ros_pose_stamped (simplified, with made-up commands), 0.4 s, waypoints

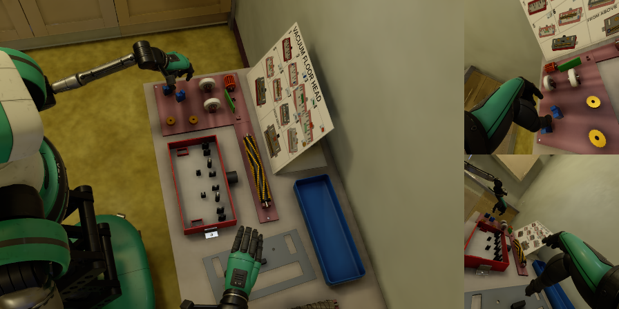R 480 -224 950, 32 56 -77, 36 67 64, 96, tips 15 -12 123, 21 106 124, 4 106 125, -13 107 122, -28 104 102. L 473 390 855, 1 -2 -100, -92 -38 0, 25, tips 15 -19 124, 15 -75 125, 6 -43 74, -10 -40 66, -21 -39 60. Base. Camera 295 -561 2171, 18 44 -88, 96 -28 5
right_pose: {position: {x: 0.4805, y: -0.2240, z: 0.9496}, orientation: {x: 0.232, y: 0.911, z: 0.330, w: 0.089}}
right_gripper: {position: 0.0960}
right_thumb: {thumb_x: 0.0150, thumb_y: -0.0121, thumb_z: 0.1231}
right_index: {index_x: 0.0211, index_y: 0.1057, index_z: 0.1242}
right_middle: {middle_x: 0.0040, middle_y: 0.1064, middle_z: 0.1253}
right_ring: {ring_x: -0.0125, ring_y: 0.1067, ring_z: 0.1216}
right_little: {little_x: -0.0281, little_y: 0.1044, little_z: 0.1022}
left_pose: {position: {x: 0.4733, y: 0.3904, z: 0.8545}, orientation: {x: 0.831, y: -0.556, z: 0.009, w: 0.004}}
left_gripper: {position: 0.0252}
left_thumb: {thumb_x: 0.0154, thumb_y: -0.0191, thumb_z: 0.1242}
left_index: {index_x: 0.0150, index_y: -0.0751, index_z: 0.1254}
left_middle: {middle_x: 0.0062, middle_y: -0.0435, middle_z: 0.0743}
left_ring: {ring_x: -0.0099, ring_y: -0.0405, ring_z: 0.0659}
left_little: {little_x: -0.0210, little_y: -0.0393, little_z: 0.0596}
base: {forward: 0.0000, left: 0.0000, turn_left: 0.000}

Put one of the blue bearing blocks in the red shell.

right_thumb: {thumb_x: 0.0149, thumb_y: -0.0120, thumb_z: 0.1231}
right_index: {index_x: 0.0211, index_y: 0.1056, index_z: 0.1243}
right_ring: {ring_x: -0.0126, ring_y: 0.1067, ring_z: 0.1216}
right_little: {little_x: -0.0281, little_y: 0.1043, little_z: 0.1022}
left_pose: {position: {x: 0.4680, y: 0.3858, z: 0.8015}, orientation: {x: 0.829, y: -0.560, z: 0.004, w: 0.005}}
left_thumb: {thumb_x: 0.0154, thumb_y: -0.0190, thumb_z: 0.1242}
left_index: {index_x: 0.0154, index_y: -0.0751, index_z: 0.1251}
left_middle: {middle_x: 0.0062, middle_y: -0.0435, middle_z: 0.0750}
left_ring: {ring_x: -0.0100, ring_y: -0.0408, ring_z: 0.0660}
left_little: {little_x: -0.0207, little_y: -0.0393, little_z: 0.0597}
base: {forward: 0.0000, left: -0.0001, turn_left: 0.000}
